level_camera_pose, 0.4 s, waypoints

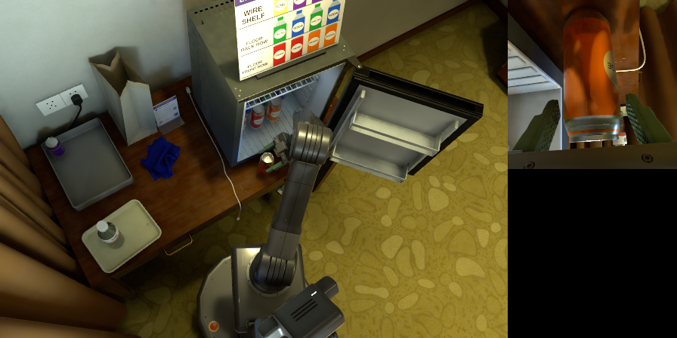R 174 1477 646, -71 66 -26, 35 0 -94, 68. Base. Camera 2343, 8 92 38, 100 -9 0
R544869411429566474535500406068 B500500500

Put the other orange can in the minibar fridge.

R544869412422561515481500402068
